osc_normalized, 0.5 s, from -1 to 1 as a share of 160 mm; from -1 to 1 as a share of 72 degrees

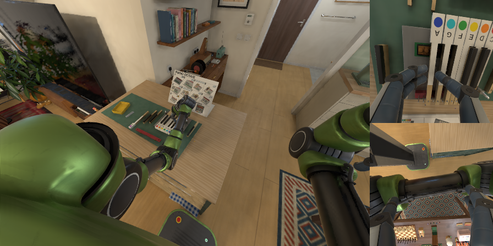R 270 -207 1447, 0 0 -100, 100 0 0, 126, tips 0 -75 146, 12 74 147, -12 74 147. L 624 409 970, 0 8 -100, -2 100 8, 15, tips 0 16 145, 12 -16 147, -12 -16 146. Base. Head 30 48. Camera 103 40 1663, 58 33 -75, 50 -87 0

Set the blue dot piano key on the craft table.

[0.000, 0.000, 0.000, 0.000, 0.000, 0.000, -1.00, 0.000, 0.000, 0.000, 0.000, 0.000, 0.000, 0.000, 0.000, 0.000, 0.000, 0.001, -0.112, 0.002, -0.002, -0.005, 0.78, 0.000, 0.009, 0.000, 0.000, 0.000, 0.000, 0.000, 0.000, 0.000, 0.000, 0.000, 0.000, 0.000, 0.000]
